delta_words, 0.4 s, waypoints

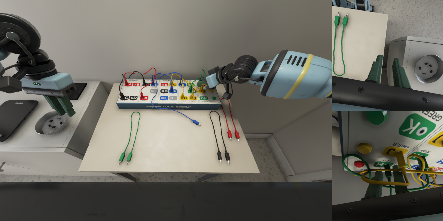R 182 395 463, -38 74 55, -81 2 -58, 22. L -320 303 216, -3 96 -28, -99 0 11, 22. Base. Head 0 54. Camera 1265, 0 81 59, 100 0 0

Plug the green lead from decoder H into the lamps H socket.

R right 5 up 19 near 6 tipnear 5 cw 1 tipright 3 L right 0 B500500500
